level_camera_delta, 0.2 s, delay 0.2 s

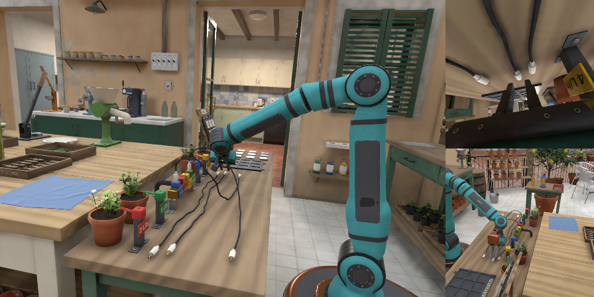R 32 343 1216, 14 71 69, -98 0 20, 23. Camera 382, 1 20 98, 100 -6 0

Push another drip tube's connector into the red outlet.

R500522500500500500500
